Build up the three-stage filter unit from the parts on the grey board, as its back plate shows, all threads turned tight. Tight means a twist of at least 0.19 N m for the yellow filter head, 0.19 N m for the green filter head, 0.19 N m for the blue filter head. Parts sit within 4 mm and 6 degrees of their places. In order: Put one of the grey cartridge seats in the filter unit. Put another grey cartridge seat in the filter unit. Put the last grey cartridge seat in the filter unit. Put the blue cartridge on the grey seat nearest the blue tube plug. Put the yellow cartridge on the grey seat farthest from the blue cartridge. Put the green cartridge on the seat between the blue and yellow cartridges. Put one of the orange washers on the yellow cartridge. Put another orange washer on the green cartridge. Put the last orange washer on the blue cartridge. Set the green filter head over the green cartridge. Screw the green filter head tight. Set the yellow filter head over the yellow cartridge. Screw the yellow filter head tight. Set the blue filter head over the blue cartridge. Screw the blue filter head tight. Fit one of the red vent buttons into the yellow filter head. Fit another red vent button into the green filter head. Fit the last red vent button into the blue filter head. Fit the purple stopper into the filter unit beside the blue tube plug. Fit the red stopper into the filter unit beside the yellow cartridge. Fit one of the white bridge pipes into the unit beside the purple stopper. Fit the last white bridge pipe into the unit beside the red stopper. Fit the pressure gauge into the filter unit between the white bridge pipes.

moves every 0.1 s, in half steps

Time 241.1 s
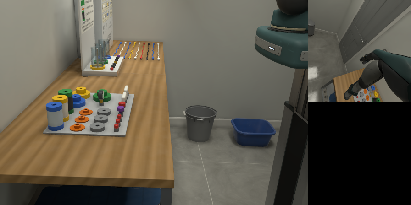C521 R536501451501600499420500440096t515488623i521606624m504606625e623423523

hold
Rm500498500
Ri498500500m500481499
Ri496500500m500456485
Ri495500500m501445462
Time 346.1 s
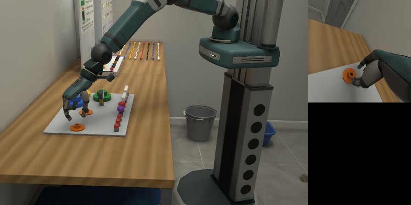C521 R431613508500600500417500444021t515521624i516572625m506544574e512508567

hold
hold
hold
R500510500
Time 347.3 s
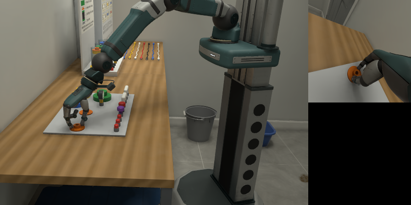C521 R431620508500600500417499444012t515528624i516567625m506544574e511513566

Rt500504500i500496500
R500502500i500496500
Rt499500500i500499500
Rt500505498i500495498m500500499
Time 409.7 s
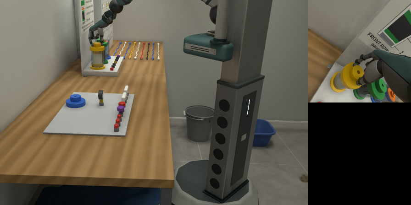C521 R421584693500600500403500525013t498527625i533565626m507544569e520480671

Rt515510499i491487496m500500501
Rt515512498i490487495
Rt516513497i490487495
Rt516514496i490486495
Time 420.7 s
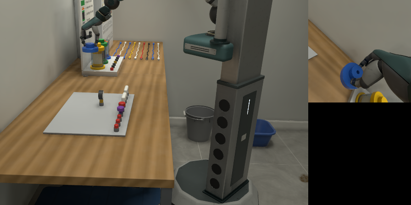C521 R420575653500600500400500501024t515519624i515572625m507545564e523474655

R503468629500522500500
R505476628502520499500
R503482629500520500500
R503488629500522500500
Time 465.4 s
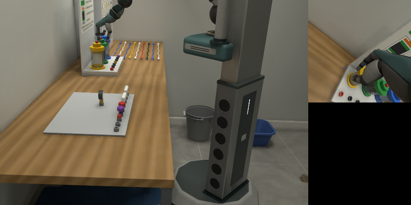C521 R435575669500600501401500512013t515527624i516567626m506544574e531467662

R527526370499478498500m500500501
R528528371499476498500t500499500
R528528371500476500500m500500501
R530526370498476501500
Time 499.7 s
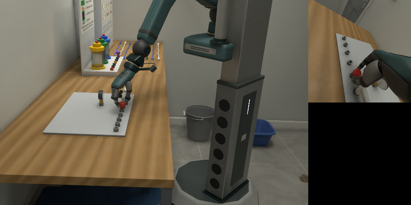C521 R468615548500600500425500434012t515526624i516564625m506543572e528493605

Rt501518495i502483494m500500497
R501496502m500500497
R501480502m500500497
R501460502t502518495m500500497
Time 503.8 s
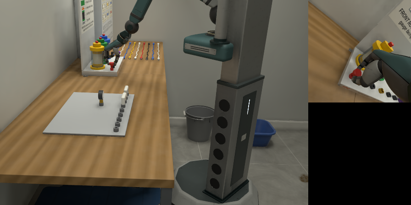C521 R442609682500600500403500522012t515527624i515564625m507545563e518482669

R500508500t502522494i504480493
R501514502t503532488i506470487
R501518502t503533487i506469486
R502520499t503533486i505468485
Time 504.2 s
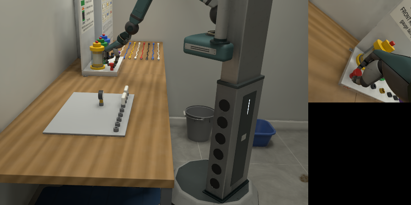C521 R442610682499600500403499522011t515527624i515563625m507545563e517483669

R500526500501500497500
R501530502
R500530500
R502528499t504533487
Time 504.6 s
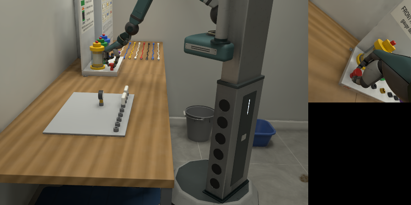C521 R442611683499600500403499522011t515527623i517562625m507545563e516484670

hold
hold
R502514499
R502502499t503525492i503476490
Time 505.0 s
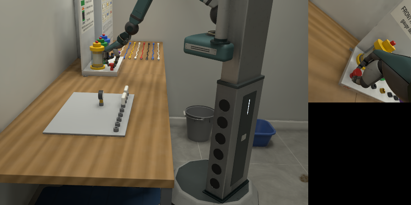C521 R442610683500600500403500522011t515527623i517563625m507545563e517484669

R502502499t501509498i501491497
Rt500499500i500501500
R502502499500500500500t500497500i500503500
Rt500495500i500504500
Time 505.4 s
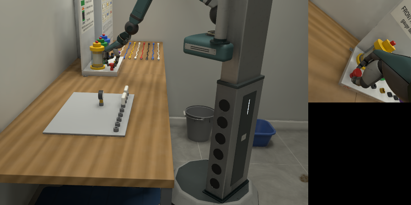C521 R442610682500600500403500522016t515524623i517566625m507545563e517483669

Rt500495500i499506500m500499505
Rt500497500i498506500m500498507
Rt500499501m500498507
Rm500500506
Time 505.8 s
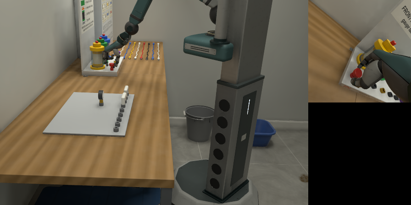C521 R443610682500600500403500522021t515521624i515572625m507542570e517483669

Rm500501505
R500498500
R500482500
R504464499
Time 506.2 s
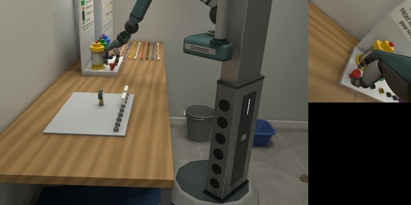C521 R442608682500600500403500522022t515521624i515572625m507543574e518482669

R521462495
R538468484500498500500
R540478453500492500500
R532486420500484500500t500503500i500497500
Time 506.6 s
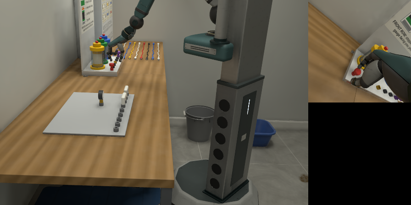C521 R450602675500600500402500518022t515521624i515572625m507543574e524475666

R514492393500478500500t501509499i501493499m500500499
R498496380499474498500t500503500i500497500m499500500
R492496375499474498500t501511497i501491498m500500499
R489496371500474500500t499498501i499502501m500500501
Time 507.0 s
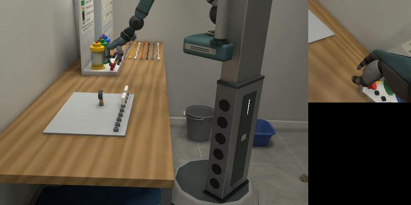C521 R450600650500600500400500499009t516530623i516565624m506543573e525473656

R491498370500474500500
R491498370500474500500
R488496370498476501500t500498500i500501500
R488498370498476501500
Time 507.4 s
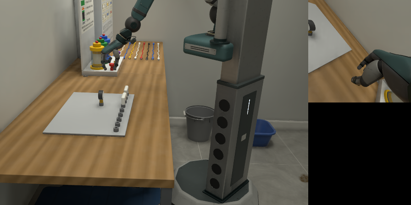C521 R447600623500600500402500480016t515525625i515569625m507543574e524474644

R491498370500476500500
R491496370500476500500
R492498372498478501500
R492498372498480501500
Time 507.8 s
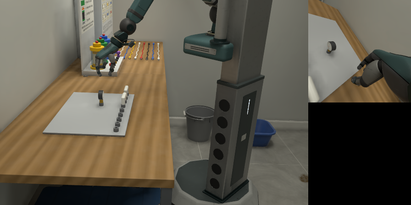C521 R445599596500600501407500463016t515525624i515569625m507543574e523478632

R492498379499482498500
R492498389500484500500
R495500404498486501500
R497502425498488501500
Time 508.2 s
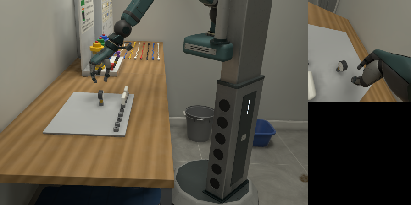C521 R443599573500600500412501452016t515525624i515569625m507543574e522485622

R497502446498492501500
R500502464498496501500
R500502483
R501500494
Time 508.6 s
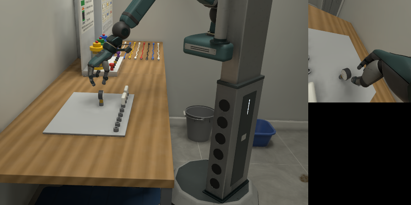C521 R443600567500600500414500449016t515525624i515569625m507543574e522488618

R502498499500500500500
hold
R500500500 B499500499
B492500491
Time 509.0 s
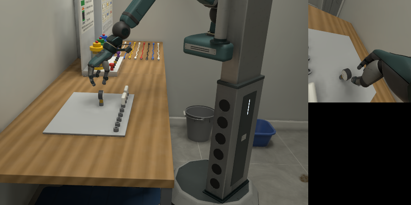C521 R443600566500600500414500449016t515525624i515569625m507543574e522488618

B479501475
R502498499 B464502452
R501498502 B453504432
B446505424
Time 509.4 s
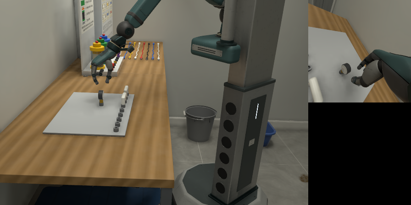C521 R446600574500600500408500460016t515525624i515569625m507543574e529488615

R499500503 B442506423
B443506427
B449505435
R500500500 B460504450
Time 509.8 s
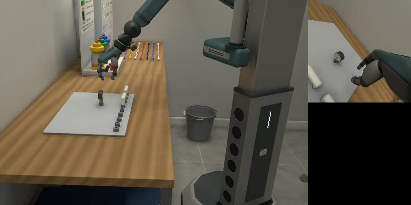C521 R450600586500600500402500479016t515525624i515569625m507543574e540488610

R498502501 B473504466
R498502501 B487503484
R500500500 B491503496
B484503495
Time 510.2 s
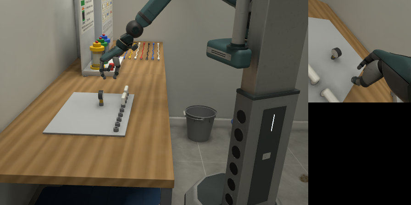C521 R451600590500600500401500485016t515525624i515569625m507543574e544488608

B470503486
B457503482
B447503478
R500500500 B441504473
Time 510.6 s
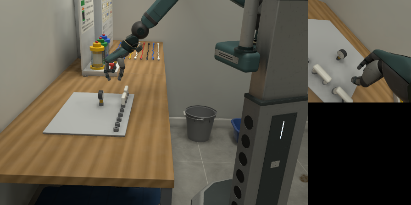C521 R458600584500600500400500492016t515525624i515569625m507543574e550488597

B439504471
B439503473
B442503476
B448502478
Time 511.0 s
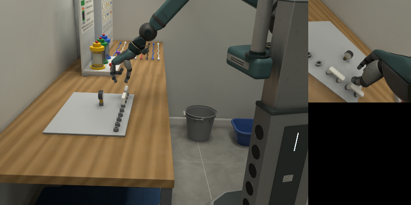C521 R466600576500600500400500503016t515525624i515569625m507543574e559488580

B457502483
R500500500 B468501490
B481501498
hold
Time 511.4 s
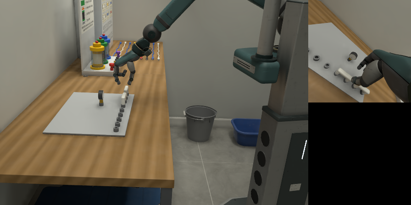C521 R469600570500600500400500506016t515525624i515569625m507543574e563488569

hold
hold
hold
hold
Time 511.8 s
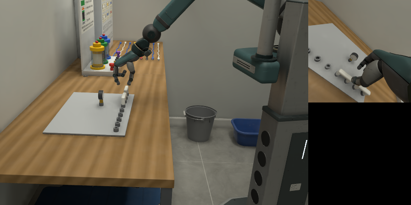C521 R469600570500600500400500506016t515525624i515569625m507543574e563488568

R500500500
hold
hold
hold
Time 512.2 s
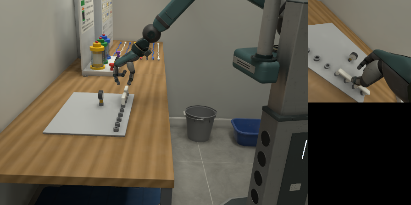C521 R469600570500600500400500506016t515525624i515569625m507543574e563488568

R502510492500498500500 B500500500
R500524483500496500500
R500536483
R500542486500498500500
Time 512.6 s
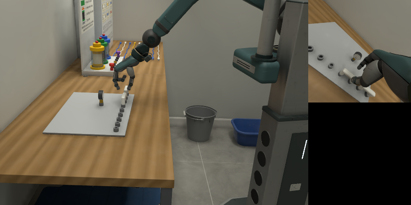C521 R469606567500600500400500504016t515525624i515569625m507543574e561491567

R502540492
R501534497t501506500i500496500
R502524499
R500516500t500505500i500495500
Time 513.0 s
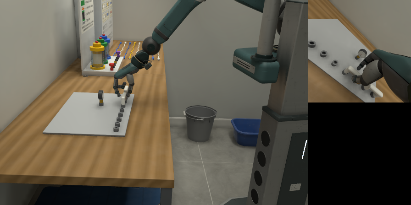C521 R469612566500600500400500504010t516529624i515566625m507543574e558496567

Rt500504500i500495500
R500502500t500504500i500495500
Rt500504500i500495500
Rt499505500i500495500
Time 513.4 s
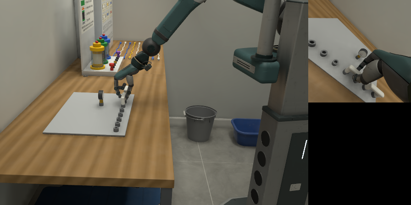C521 R469613566500600500400500504004t515533625i515561626m507543574e558496567

Rt500504499i501496499
Rt501510496i502490496m500500497
Rt502517493i503484493
Rt502518493i503483493m500500497
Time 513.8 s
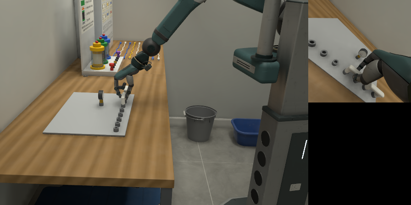C521 R469613566500600500400500504002t515534624i516559625m507544572e558496567

R502496499m500500497
R502484499m500500497
R502466499m500500497
R505448494500498500500m500500497
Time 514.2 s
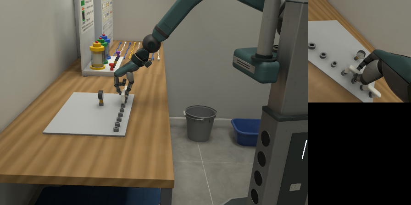C521 R469608566500600500400500503002t515534624i517559625m507544568e559494567

R511436485
R527446465500494500500t502517494m500500497
R541462443500490500500
R550474432500488500500m500500497
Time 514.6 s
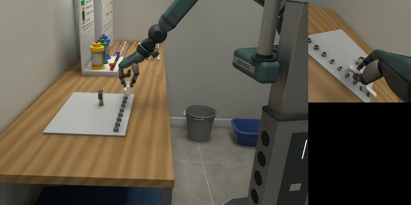C521 R475598557499600500400499498002t516534624i517559625m507544565e566484564

R550480432500488500500
R543484439500488500500
R535486449501490497500m500501499
R526490463499494498500
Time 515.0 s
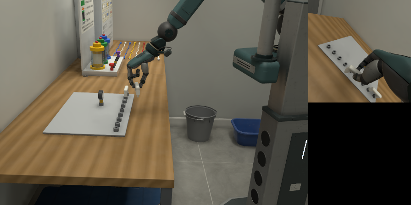C521 R484594545500600500401500490002t516534624i517559625m507544563e572477558

R516494474500496500500
R508498487
hold
hold
hold
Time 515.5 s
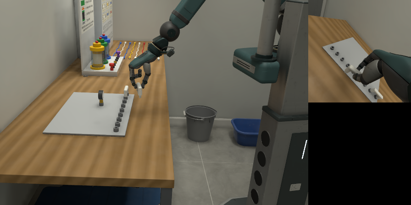C521 R486594543500600500401500488002t516534624i517559625m507545563e573476557

R502498499500500500500 B502500500
B510500501
B520500501
B531500499
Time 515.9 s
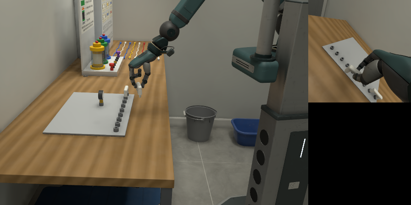C521 R485594545500600500401500487002t516534624i517559625m507545563e572476560

B540500497
B549499498
Rt503517494 B555499499
B561500502
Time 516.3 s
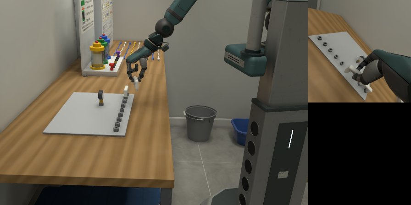C521 R481594566500600500401500487003t516534624i517559625m507545563e568476581

B565500504
R500500500 B567500502
B566499502
B564500503
